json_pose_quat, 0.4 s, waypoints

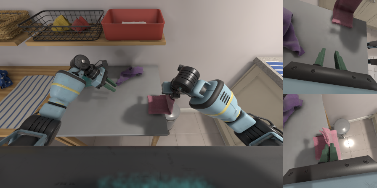R 495 -147 125, 44 4 -90, 1 -100 -4, 5. L 556 161 100, -2 -62 -78, -100 0 3, 30. Base. Head 0 52. Camera 130 0 581, 62 0 -79, 0 -100 0
{"right": {"position": [0.495, -0.147, 0.125], "rotation": [0.018, -0.974, 0.000, -0.226], "gripper": 0.005}, "left": {"position": [0.556, 0.161, 0.100], "rotation": [0.243, 0.673, -0.663, 0.221], "gripper": 0.030}, "base": [0.000, 0.000, 0.000], "head": [0.000, 0.906]}

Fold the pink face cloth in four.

{"right": {"position": [0.493, -0.113, 0.106], "rotation": [-0.047, -0.973, -0.018, -0.227], "gripper": 0.000}}
